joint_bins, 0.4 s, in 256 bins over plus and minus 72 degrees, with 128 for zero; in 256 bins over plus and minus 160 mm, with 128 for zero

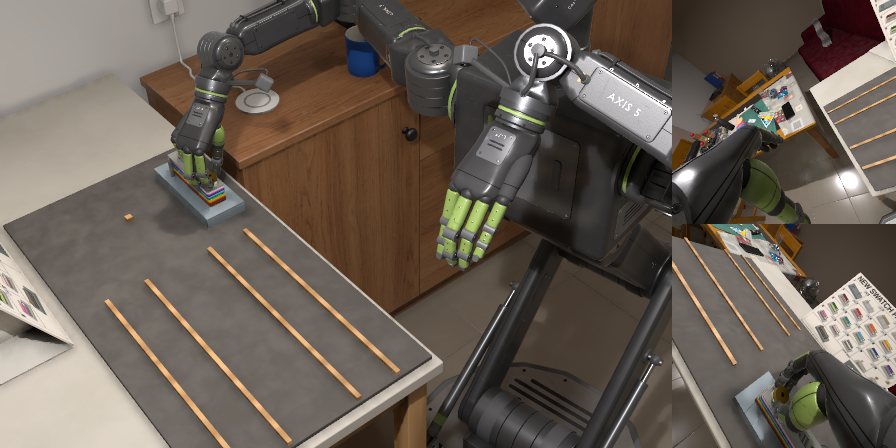R joints 84 117 -85 110 106 -55 -25, 298 -531 928, -2 -1 -100, 97 23 -2, 16, tips 15 31 124, 24 62 125, 6 63 125, -10 41 57, -22 42 51. L joints 131 36 -79 115 99 -101 80, 364 92 1190, 0 0 -100, -100 0 0, 96, tips 15 12 123, 21 -106 124, 4 -106 125, -13 -107 122, -28 -104 102. Torso joints 361. Base. Camera 1082 577 1945, -53 -54 -65, -67 74 -6

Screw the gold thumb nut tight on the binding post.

120 130 133 150 72 126 227 2 128 130 127 128 127 127 128 128 128 128 128 128 128 128 128 128 128 128 128 128 128 128 255 128 128 128 128 128 128 128 128 128 128 128 128 128 128 128 128 128 128 128
